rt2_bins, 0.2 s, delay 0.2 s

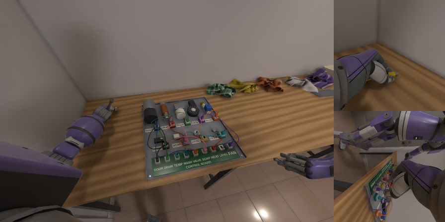R 401 -345 981, 55 53 -64, -69 72 1, 13, tips 15 27 125, 15 67 126, 6 43 74, -10 40 66. L 525 543 862, 68 -8 -73, -12 -99 0, 2, tips 15 -35 125, 16 -60 126, 6 -44 68, -10 -41 60. Base. Head 18 46. Camera 107 25 1414, 66 21 -72, 31 -95 0

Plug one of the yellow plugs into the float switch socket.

0 128 128 128 128 128 128 220 128 128 128 128 128 128 128 128 128 128 128 128 126 127 161 130 128 128 255 128 128 128 128 128 128 128 128 128 128 128 128 128 128 128 128 128
